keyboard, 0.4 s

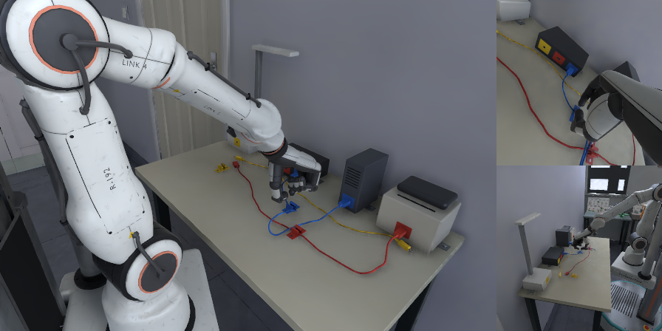R 122 499 722, 3 100 -5, 77 0 63, 0, tips 25 53 152, 26 85 154, 9 62 101, -14 57 90, -30 56 81. Base. Camera 530, 1 48 88, 100 -2 0

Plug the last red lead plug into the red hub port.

> a69 r2 w90 i11 e7 j7 z7 thumb -1 -4 3 index 0 2 1 middle 0 0 3 ring 0 0 1 little 0 0 2
